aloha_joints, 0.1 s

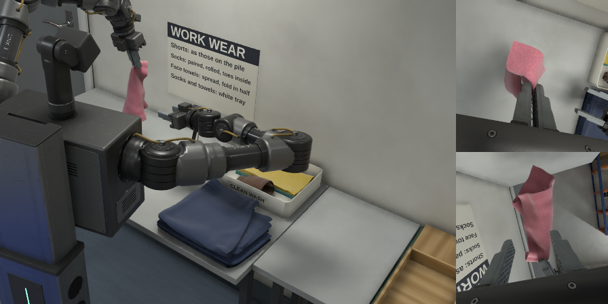R joints 82 49 -94 125 -5 -12 82, 525 -52 987, 41 89 -21, -91 42 0, 51. L joints 139 11 -128 86 -50 40 -23, 597 105 1100, 22 -17 -96, -25 -96 11, 4. Torso joints 624. Base. Camera -896 -768 1847, 80 28 -54, 36 -93 5
[2.429, 0.194, -2.242, 1.505, -0.871, 0.696, -0.398, 0.04, 1.435, 0.862, -1.635, 2.179, -0.095, -0.202, 1.439, 0.46, 0.624, 0.000, 0.000, 0.000]

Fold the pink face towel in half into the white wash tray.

[2.421, 0.196, -2.247, 1.492, -0.845, 0.715, -0.713, 0.00, 1.432, 0.862, -1.636, 2.178, -0.093, -0.202, 1.436, 0.46, 0.625, 0.000, 0.000, 0.000]
